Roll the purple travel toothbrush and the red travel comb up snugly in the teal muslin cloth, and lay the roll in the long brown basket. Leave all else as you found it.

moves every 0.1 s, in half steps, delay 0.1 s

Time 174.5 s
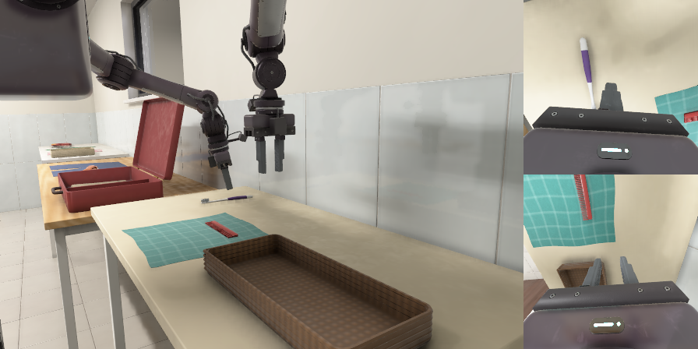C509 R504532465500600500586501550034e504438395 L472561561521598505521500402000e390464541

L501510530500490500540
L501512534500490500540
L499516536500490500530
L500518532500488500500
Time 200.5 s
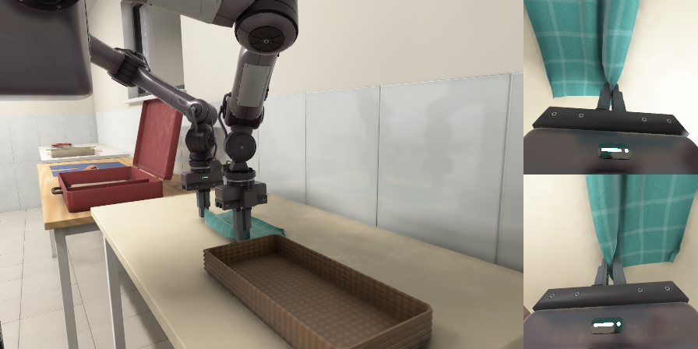C509 R486568459500600500586500551007e501461398 L456568513500600500413500450004e399462540

R453408470 L454406471e463458518
R447406468 L445406467e463456515
R448412466 L445412467e462462513
R458424473e506458487 L457422475e473462508
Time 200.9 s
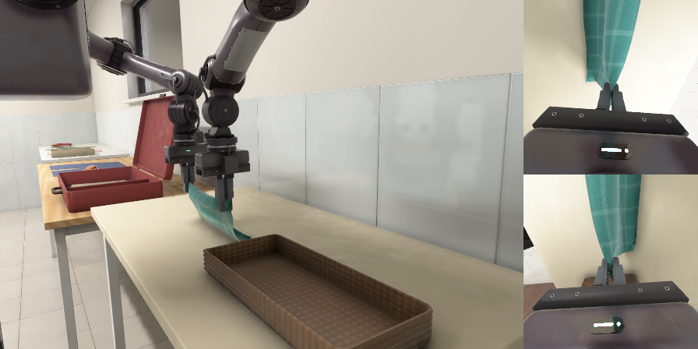C509 R475546452501600500586499551007e505448391 L444546506501600500413500450004e387451544

R477444484 L477442487
R517496507499500502500e499476509 L517496507
R553550529 L554548528
R572574540 L570574539
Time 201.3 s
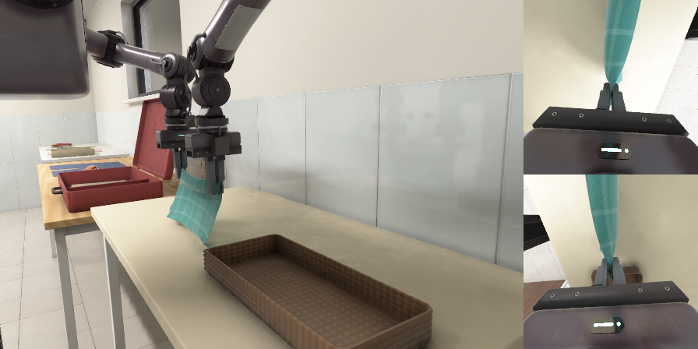C509 R477544453500600500586500550007e504444393 L447544508500600500413499450004e389449544

R570578539 L572578540
R565574535 L565576535
R559572531 L559570531
R552564526 L551562528
